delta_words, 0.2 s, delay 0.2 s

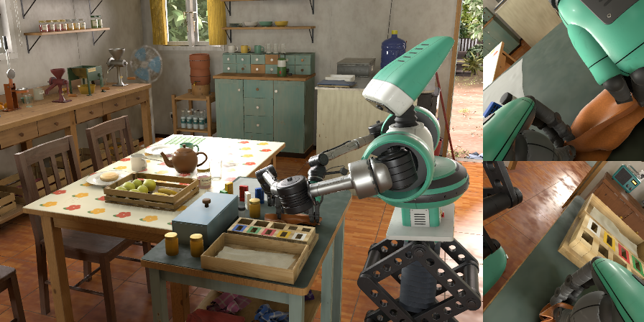R 259 766 1747, 0 100 1, -35 0 -94, 0, tips 13 41 124, 24 52 125, 7 54 126, -10 42 59, -21 40 54. L 128 767 1797, 1 100 0, -36 0 -93, 0, tips 17 -40 124, 24 -53 125, 6 -51 125, -10 -42 60, -22 -40 55. Base. Camera 1594, -1 29 96, 100 2 0

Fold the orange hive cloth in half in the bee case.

R right 0 open 8t502495500i499506499m499504499r500499505l500499505 L right 0 open 7t498504500i500495500m500492500r500501505l500500504 B500500500
